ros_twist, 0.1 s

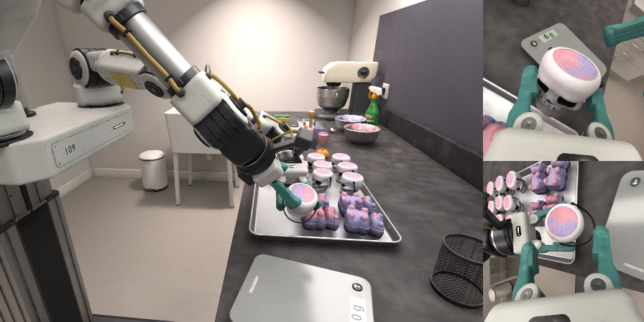R 605 -143 181, 54 45 -71, 25 -89 -38, 72. L 634 -109 122, 23 -85 -47, -94 -32 13, 62. Camera 571 -617 412, -10 93 -37, 99 10 -1

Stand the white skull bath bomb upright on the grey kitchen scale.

right_twist: {linear: {x: 0.007, y: 0.008, z: -0.004}, angular: {x: -0.05, y: 0.04, z: -0.08}}
right_gripper: {position: 0.072}
left_twist: {linear: {x: 0.000, y: 0.000, z: 0.000}, angular: {x: 0.00, y: 0.00, z: 0.00}}
left_gripper: {position: 0.053}
